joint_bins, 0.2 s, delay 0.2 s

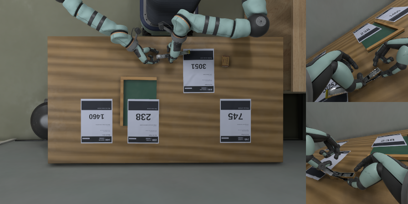R joints 59 78 -59 124 53 -15 102, 502 -106 22, -8 86 -50, 100 9 0, 13, tips 13 21 104, 13 58 105, 5 37 62. L joints 105 37 -76 114 86 -104 146, 500 -55 57, 3 -25 -97, -99 -11 0, 6, tips 15 -26 91, 15 -53 92, 5 -36 62. Torso joints 139. Base. Camera 707 -148 1313, 1 2 -100, 0 100 2

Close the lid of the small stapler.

127 128 129 128 127 127 129 21 128 129 128 128 126 128 128 128 128 89 166 151 161 86 173 119 0 128 127 128 129 131 128 128 128 128 128 128 128 128
